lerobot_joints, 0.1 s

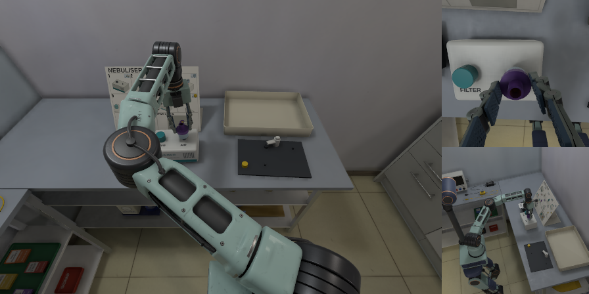R joints -63 79 -91 67 -100 -95 156, 571 304 159, 0 1 -100, 33 -94 0, 47. Torso joints 405. Head 1 49. Camera -3 137 689, 66 1 -75, 2 -100 0
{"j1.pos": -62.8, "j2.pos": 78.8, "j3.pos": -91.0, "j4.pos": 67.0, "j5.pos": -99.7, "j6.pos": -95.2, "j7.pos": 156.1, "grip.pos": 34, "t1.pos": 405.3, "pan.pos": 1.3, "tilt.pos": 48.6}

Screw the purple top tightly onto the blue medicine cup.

{"j1.pos": -62.9, "j2.pos": 79.2, "j3.pos": -90.7, "j4.pos": 67.2, "j5.pos": -99.4, "j6.pos": -94.7, "j7.pos": 157.1, "grip.pos": 27, "t1.pos": 405.0, "pan.pos": 1.3, "tilt.pos": 48.6}
